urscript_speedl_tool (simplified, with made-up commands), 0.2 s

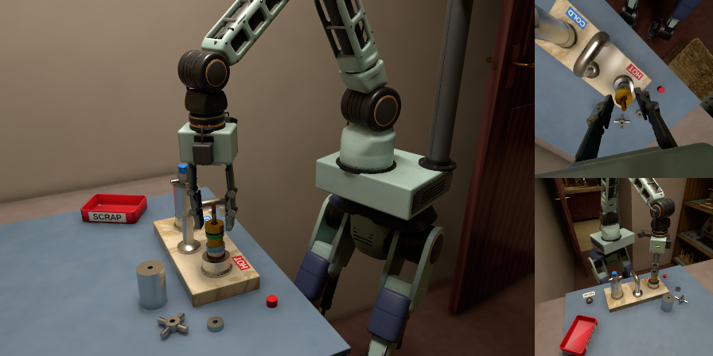R -104 419 806, 1 100 1, 99 -1 -14, 47. Base. Camera 581, 0 39 92, 100 0 0

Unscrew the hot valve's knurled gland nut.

speedl(in_tool([0.000, 0.000, 0.000, 0.03, -0.02, 2.08]), a=5)
rq_move(168)
set_base([0.000, 0.000, 0.00])
